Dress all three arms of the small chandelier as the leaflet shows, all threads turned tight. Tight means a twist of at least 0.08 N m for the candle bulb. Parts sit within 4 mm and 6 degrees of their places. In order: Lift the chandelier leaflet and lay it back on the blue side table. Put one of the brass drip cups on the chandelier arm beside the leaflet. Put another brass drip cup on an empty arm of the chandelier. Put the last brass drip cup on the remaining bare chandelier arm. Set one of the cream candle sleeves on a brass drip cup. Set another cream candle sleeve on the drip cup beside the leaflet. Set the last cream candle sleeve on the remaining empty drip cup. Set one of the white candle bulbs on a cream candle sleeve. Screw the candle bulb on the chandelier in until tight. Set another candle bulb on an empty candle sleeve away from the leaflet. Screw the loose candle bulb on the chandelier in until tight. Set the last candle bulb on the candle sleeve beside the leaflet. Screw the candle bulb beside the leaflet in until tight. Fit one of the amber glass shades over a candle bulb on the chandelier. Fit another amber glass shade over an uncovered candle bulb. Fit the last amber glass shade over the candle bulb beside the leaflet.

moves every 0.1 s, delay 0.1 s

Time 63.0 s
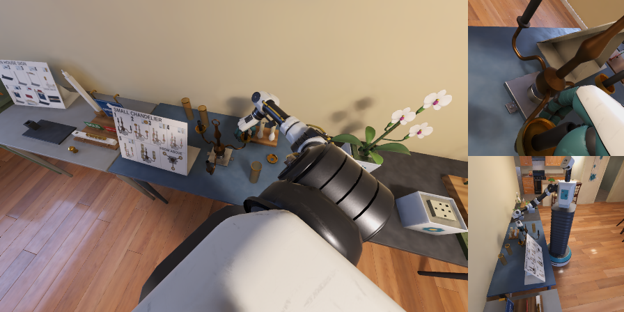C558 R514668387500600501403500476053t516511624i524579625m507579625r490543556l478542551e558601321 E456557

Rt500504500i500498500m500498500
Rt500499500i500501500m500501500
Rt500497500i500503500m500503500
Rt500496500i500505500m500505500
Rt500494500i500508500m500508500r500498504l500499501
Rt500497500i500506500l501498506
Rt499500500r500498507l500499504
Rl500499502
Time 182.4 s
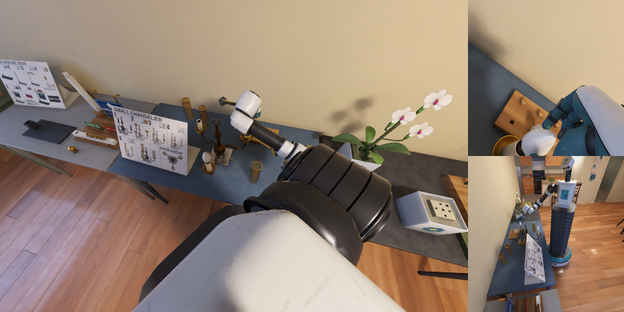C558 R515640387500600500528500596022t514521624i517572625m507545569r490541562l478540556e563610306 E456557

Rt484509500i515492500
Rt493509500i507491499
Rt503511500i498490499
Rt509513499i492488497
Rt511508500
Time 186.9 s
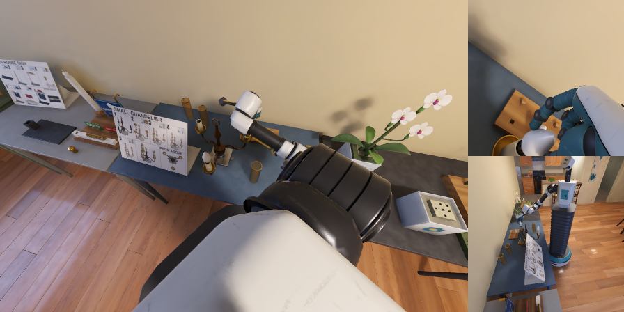C558 R515640387500600500528500596005t499533624i531560625m507545569r490541562l478540556e563611306 E456557

Rt512507499i494492497
Rt512508498i493492496
Rt513509498i492492496
Rt514510497i492491496
Rt514511496i493490496
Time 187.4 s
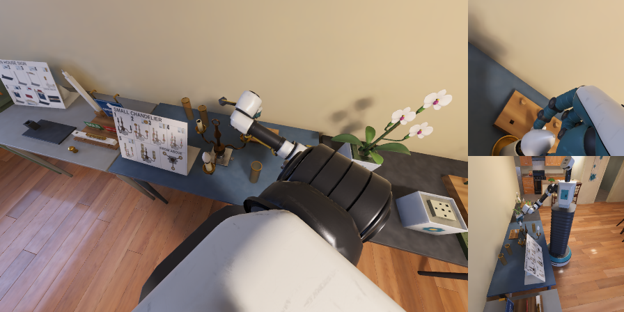C558 R515640387500600500528500596011t504528625i525564625m507545569r490541562l478540556e563610306 E456557

Rt512513496i494489496
Rt510514496
Rt504500499i497501500
Rt502498499i499504500
Rt501496500i499505500
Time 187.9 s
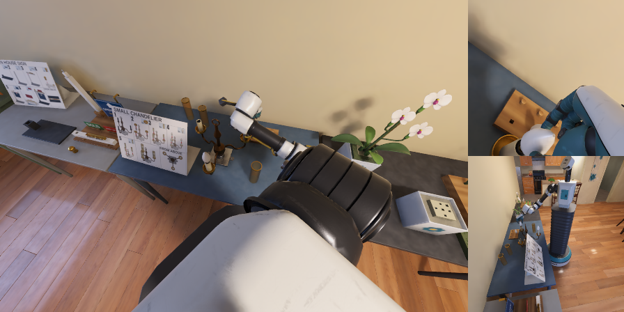C558 R515640387500600500528500596017t516524624i515568625m507545569r490541562l478540556e563611306 E456557

Rt497497500i502503500
Rt489500500i509500500
Rt483505500i516495500
Rt483508500i516492500
Rt491509500i509491500
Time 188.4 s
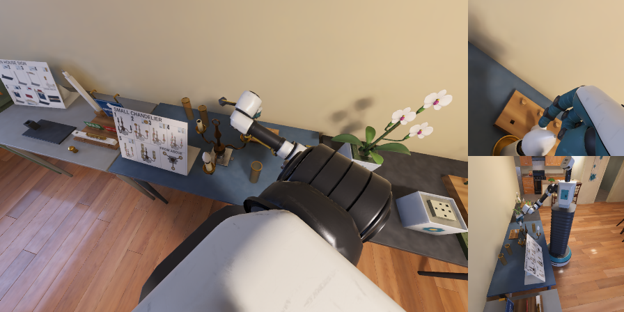C558 R515640387500600500528500596020t506523624i525570625m507545569r490541562l478540556e563611306 E456557

R499499499t501511500i500490499
Rt508513499i493488497
Rt510512499i492488497
Rt511507500i494491498
Rt512506500i494492497
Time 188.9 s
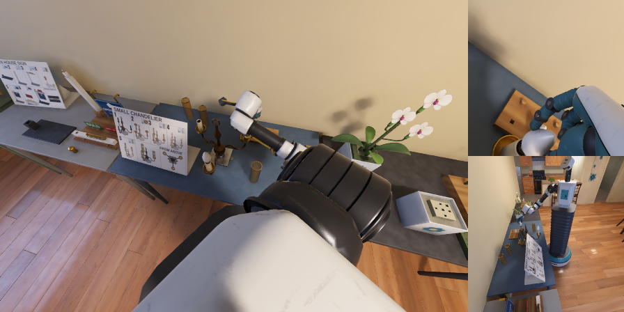C558 R515640387500600500528500596004t498533624i531560625m507545569r490541562l478540556e563611306 E456557

Rt512507499i493492496
Rt513508498i492492496
Rt513509497i492492496
Rt513510496i492490496
Rt513512496i494489496
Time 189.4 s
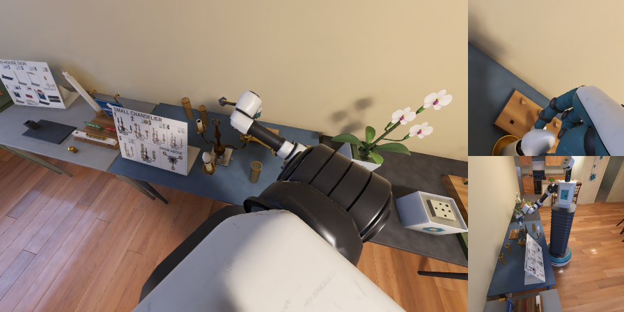C558 R515640387500600500528500596013t507527625i523565625m507545569r490541562l478540556e563611306 E456557

Rt511513496i495488496
Rt509514496i498488497
Rt503499500i498502500
Rt501496500i499505500
R498499500t499496500i500504500
